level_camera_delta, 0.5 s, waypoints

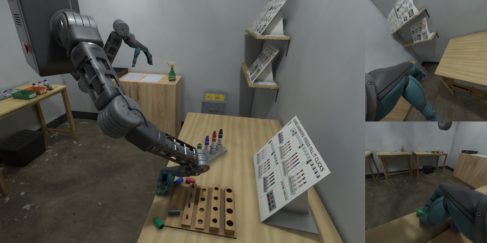R -77 654 663, -38 87 -31, -63 0 77, 5, tips 16 31 125, 16 59 126, 6 43 74, -10 41 66. L -230 249 1249, 0 100 0, -76 0 -65, 96, tips 15 12 123, 21 -106 124, 4 -106 125, -13 -107 122. Camera 669, 1 44 90, 100 -2 0

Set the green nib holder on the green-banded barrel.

R500471502502502497495t499513496i501490496m500500495r500500495 L500500500500500500500
